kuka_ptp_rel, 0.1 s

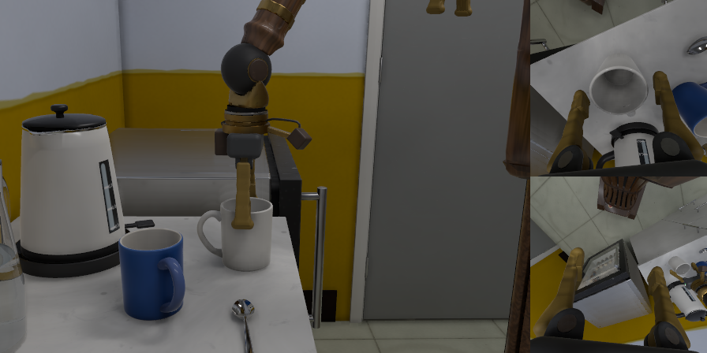R joints 135 9 82 106 133 80 -90, 297 38 398, 0 0 -100, 0 100 0, 100. L joints 118 4 -33 102 59 -33 -34, 408 438 89, -1 0 -100, -64 77 0, 100. Torso joints 471. Camera -128 981 343, 65 -71 -26, -73 -68 2

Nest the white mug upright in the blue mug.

R: PTP_REL {A1 -0.01, A2 -0.07, A3 0.00, A4 -0.06, A5 0.00, A6 0.01, A7 0.00}
L: PTP_REL {A1 -0.72, A2 0.34, A3 0.25, A4 -0.35, A5 0.63, A6 0.34, A7 -0.61}
